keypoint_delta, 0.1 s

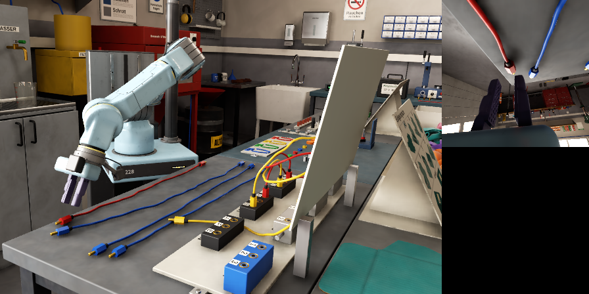R -310 344 830, -23 88 -41, 87 -1 -50, 21. Camera 393, 1 24 97, 100 -4 0

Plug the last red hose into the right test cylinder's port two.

R498514495498498498497498497
